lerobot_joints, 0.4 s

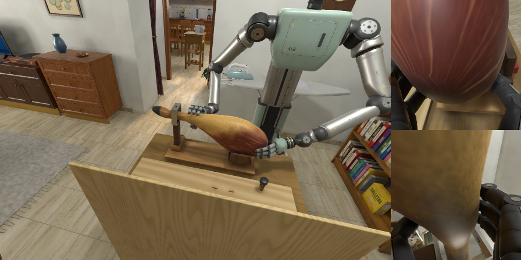R joints -27 40 -18 86 59 32 56, 456 -482 263, 93 -10 35, -35 1 94, 49, tips 0 -42 143, 23 24 145, 0 25 146, -23 24 145. L joints 39 27 -97 84 6 9 111, 446 -139 127, 24 -92 -31, -93 -13 -34, 88, tips 0 55 145, 23 -61 147, 0 -50 147, -23 -30 147. Torso joints 910. Base. Camera 1204 -298 746, -79 -18 -59, -25 97 4
{"right_j1.pos": -26.6, "right_j2.pos": 39.6, "right_j3.pos": -18.2, "right_j4.pos": 86.1, "right_j5.pos": 59.1, "right_j6.pos": 32.4, "right_j7.pos": 56.0, "right_grip.pos": 39, "right_thumb_x.pos": 0.0, "right_thumb_y.pos": -42.2, "right_thumb_z.pos": 143.3, "right_index_x.pos": 23.0, "right_index_y.pos": 23.8, "right_index_z.pos": 145.1, "right_middle_x.pos": 0.0, "right_middle_y.pos": 24.9, "right_middle_z.pos": 145.6, "right_ring_x.pos": -23.0, "right_ring_y.pos": 23.9, "right_ring_z.pos": 145.1, "left_j1.pos": 39.1, "left_j2.pos": 26.6, "left_j3.pos": -96.6, "left_j4.pos": 84.3, "left_j5.pos": 6.3, "left_j6.pos": 9.2, "left_j7.pos": 110.7, "left_grip.pos": 69, "left_thumb_x.pos": 0.0, "left_thumb_y.pos": 55.2, "left_thumb_z.pos": 144.9, "left_index_x.pos": 23.0, "left_index_y.pos": -61.1, "left_index_z.pos": 147.4, "left_middle_x.pos": 0.0, "left_middle_y.pos": -50.0, "left_middle_z.pos": 147.0, "left_ring_x.pos": -23.0, "left_ring_y.pos": -30.3, "left_ring_z.pos": 146.6, "t1.pos": 909.6, "forward.pos": 0.0, "left.pos": 0.0, "turn_left.pos": 0.0}

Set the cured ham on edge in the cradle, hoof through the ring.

{"right_j1.pos": -26.9, "right_j2.pos": 39.6, "right_j3.pos": -18.5, "right_j4.pos": 85.7, "right_j5.pos": 58.9, "right_j6.pos": 33.0, "right_j7.pos": 56.4, "right_grip.pos": 27, "right_thumb_x.pos": 0.0, "right_thumb_y.pos": -14.3, "right_thumb_z.pos": 138.3, "right_index_x.pos": 23.0, "right_index_y.pos": 17.0, "right_index_z.pos": 143.1, "right_middle_x.pos": 0.0, "right_middle_y.pos": 16.6, "right_middle_z.pos": 143.5, "right_ring_x.pos": -23.0, "right_ring_y.pos": 16.9, "right_ring_z.pos": 143.4, "left_j1.pos": 38.0, "left_j2.pos": 26.4, "left_j3.pos": -96.2, "left_j4.pos": 84.1, "left_j5.pos": 7.2, "left_j6.pos": 10.1, "left_j7.pos": 111.2, "left_grip.pos": 58, "left_thumb_x.pos": 0.0, "left_thumb_y.pos": 22.3, "left_thumb_z.pos": 142.1, "left_index_x.pos": 23.0, "left_index_y.pos": -48.9, "left_index_z.pos": 149.7, "left_middle_x.pos": 0.0, "left_middle_y.pos": -37.3, "left_middle_z.pos": 147.1, "left_ring_x.pos": -23.0, "left_ring_y.pos": -20.7, "left_ring_z.pos": 144.4, "t1.pos": 911.4, "forward.pos": 0.0, "left.pos": 0.0, "turn_left.pos": 0.0}
